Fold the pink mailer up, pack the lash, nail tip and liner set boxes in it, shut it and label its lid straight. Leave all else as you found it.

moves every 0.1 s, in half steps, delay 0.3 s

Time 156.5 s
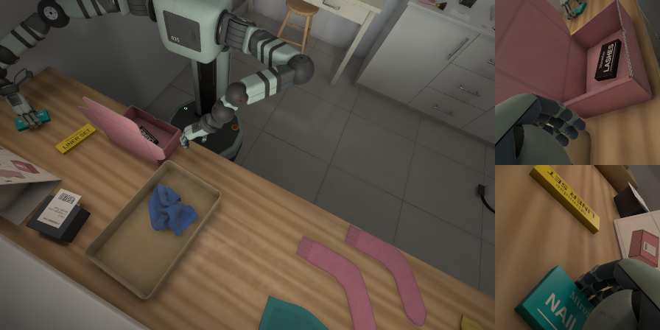C563 R309728411500600499554499416054t513505605i517572605m503572605r489571602e345656474 L474700378500600500599500514044t512489604i518433605m503433605r490432602e558637411

R502438502t501534491i500479496m501488498
R502418504t499526495i500483498m500491499r500496500
R504406502t498518498i500489499m500494500r500497500
R504408502t497514499i500492500m500496500r500498500
R502440502t498510500i500494500m500497500r500498500
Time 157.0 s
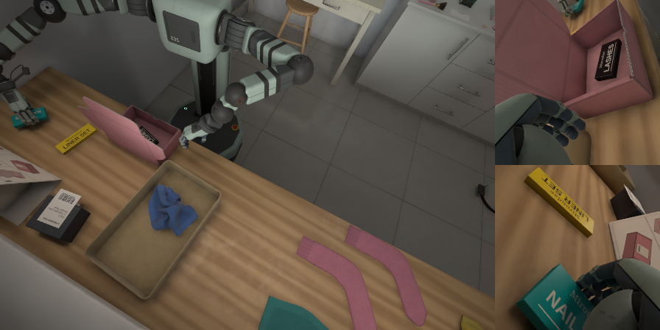C563 R309720411500600500554500416051t515507605i518571605m504570605r490570602e344646477 L474700378500600500599500514044t512489604i518433605m503433605r490432602e558637411

Rt498508500i500496500r500499500
Rt500511500i500495500r500498500
Rt500518498i500492499m500495499
R508498503500502500500t502530495i500485498m500492498r500496500
R536494507500508502500t503538492i499480497m500489498r500495500
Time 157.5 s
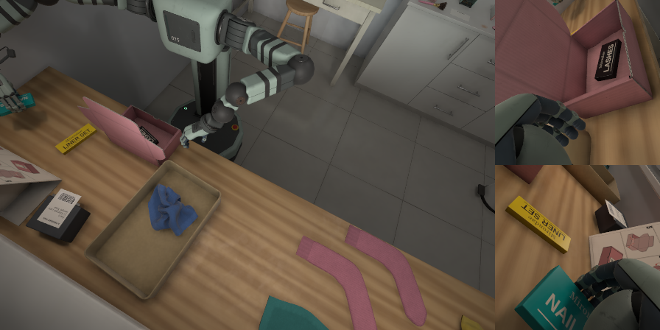C563 R309705411500600500554500416054t512504605i518570605m503571605r489571602e345638478 L474700378500600500599500514044t512489604i518433605m503433605r490432602e558637411

R563492513500516502500t502534493i499482497m500490498e498442552
R583492519500520500500t501527496i500485499m500492499e499444564
R597492520500522500500t500522497i500488499m501493499r501496500
R605494521500524500500t500517498i500491499m501495499r501497500
R607494521500526500500t500514499i500492500m500496500
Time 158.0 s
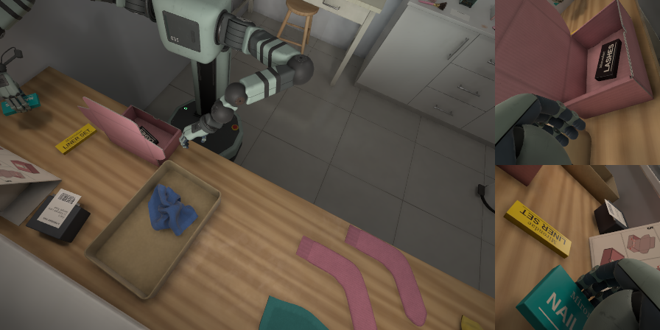C563 R317704412500600500547500412051t513507605i517570605m503570605r489570602e344628488 L474700378500600500599500514044t512489604i518433605m503433605r490432602e558638411

R607494521500526500500t500513499i500493499r500498500
R607494521500524498500t500513500i500494500
R607494515500524498500t500516499i500492499
R604494506500526500500t500518499i500491500m500495499
R603496494500526500500t501522498i500488499m501494499r500497499
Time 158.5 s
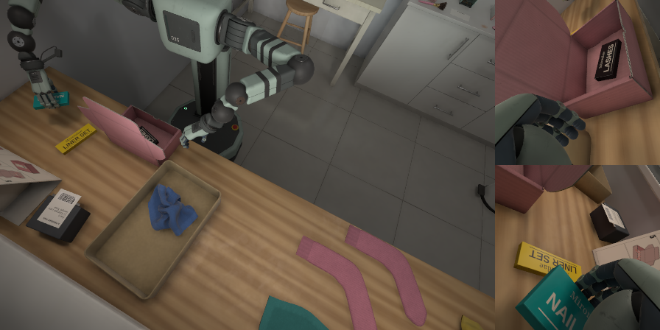C563 R345703417500600500525500403053t513505604i518571605m503571605r489571603e345621503 L474700378500600500599500514044t512489604i518433605m503433605r490432602e558637411

R602498480500524500500t501524497i500487499m501493499
R599498468502524500500t501525497r500496499
R598498460502526498500e557460392
R598500458500526498500t501524497
R598500458498526500500
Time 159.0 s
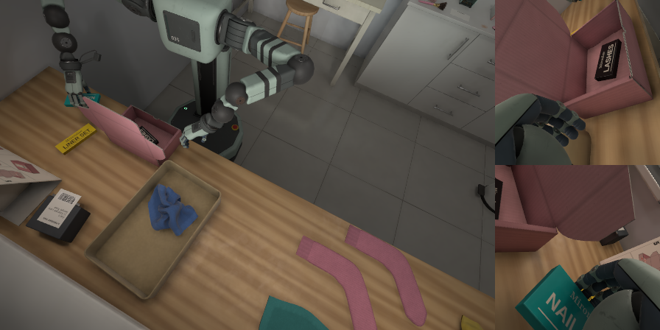C563 R372702416499600500502500400052t513506605i518570605m504571605r489570602e353611491 L474700378500600500599500514044t512489604i518433605m503433605r490432602e558637411

R598498458498526500500t501522497i499488499m500493499
R598498458500526500500
R598500458500526500500
R596500460500526500500t500521498
R589502461498526500500t500520498i500489499m500494499
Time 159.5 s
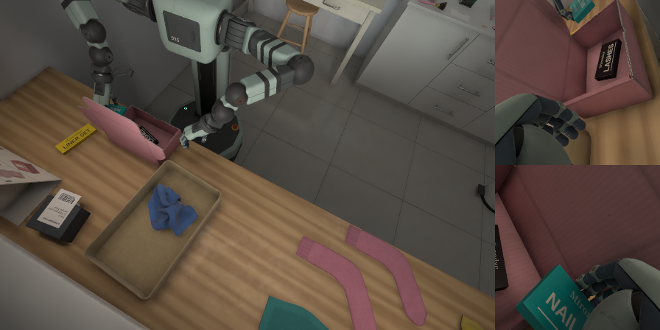C563 R398702404500600500478500402052t513506605i517570605m504571605r489570602e378602463 L474700378500600500599500514044t512489604i518433605m503433605r490432602e558638411

R579512464498522500500t499519498i500490499r501497500
R558530473500516500500t499518498
R529558484500510498500
R507574493m500495499
R496572496t499517499i500491500
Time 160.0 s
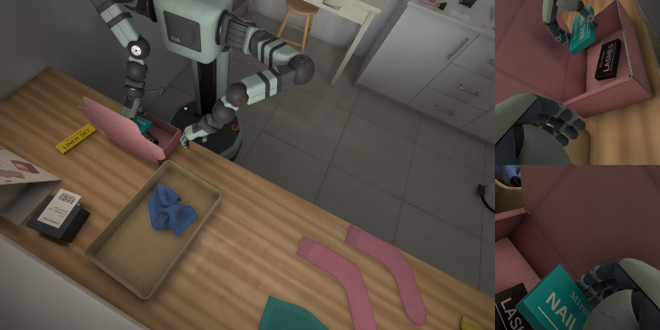C563 R422704393499600500458500409052t513506605i517571605m503570605r489570602e405606448 L475700378500600500599500514044t512489604i518433605m503433605r490432602e558637411

R496558500e502550470
R500542502t500516499i500492500
R500526504t500519498i500490499
Rt501523497i500488499m500494499
Rt501524497r500497500
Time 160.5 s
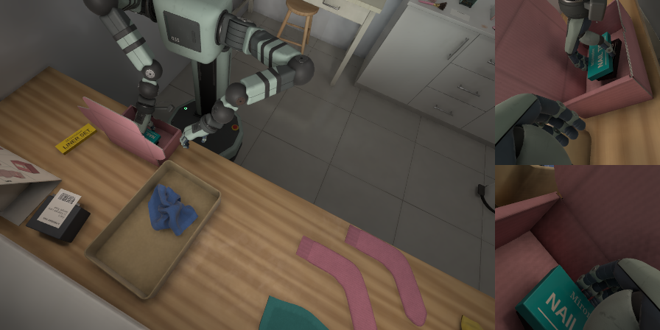C563 R424722390500600500455500411053t513505604i517570606m503570605r490570602e408619439 L474700378500600500599500514044t512489604i518433605m503433605r490432602e558637411

R498504502t501522498i500489499
Rt500521498
Rt500513500i500494500m500497500r500498500
Rt500502500i500499500m500499500r500499500
Rt500500499i500501500m500501500r500501500
Rt500500499i500501500
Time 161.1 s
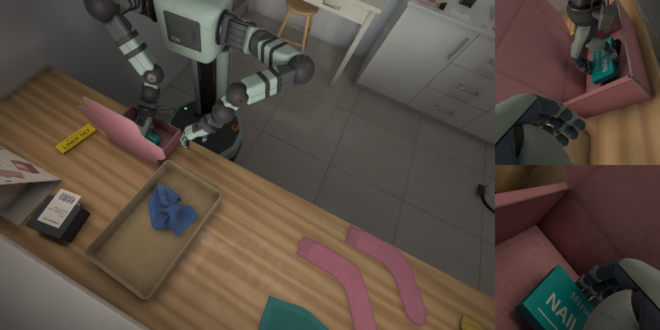C563 R424723390500600499455499411054t513504605i518570605m503570605r489570602e408620438 L474700378500600500599500514044t512489604i518433605m503433605r490432602e558637411

Rt500501500i500501500m500502500r500502500
Rt500500501i500502500r500502500
Rt500497501i500505500m500504500r500505500
Rt500493500i500510500m500508500r500509500
Rt500493500i500512499m500509500r500509500
Rt500496500i500507500
Rt500499500i500502500
Rt500501500i500498500
